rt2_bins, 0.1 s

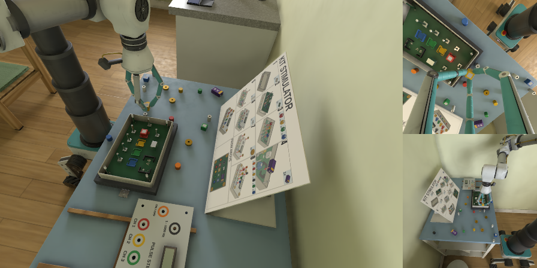R 410 -183 90, 0 0 -100, -13 99 0, 17, tips 0 -14 198, 13 7 199, -14 8 199. Base. Camera 627 -631 557, -4 62 -78, 98 16 8

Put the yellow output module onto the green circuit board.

0 130 111 124 128 127 124 252 128 128 128 128 128 128 128 128 128 128 128 128
